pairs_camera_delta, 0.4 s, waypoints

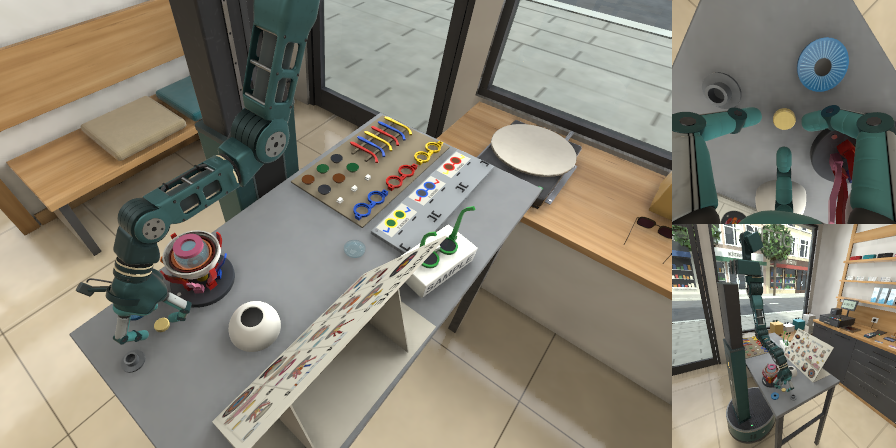R -358 194 799, -1 66 75, 48 -66 58, 48, tips 0 -37 144, 26 15 137, -27 15 137. Base. Camera 759, 1 -66 -75

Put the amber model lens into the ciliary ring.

position x=+0 y=+1 z=+2 rotation rx=+0.0 ry=-0.1 rz=+0.0 grip=-4 thumb thumb_x=+0 thumb_y=+2 thumb_z=-3 index index_x=-1 index_y=+0 index_z=-1 middle middle_x=+2 middle_y=-2 middle_z=-2 | base forward=+0 left=+0 turn_left=+0.0
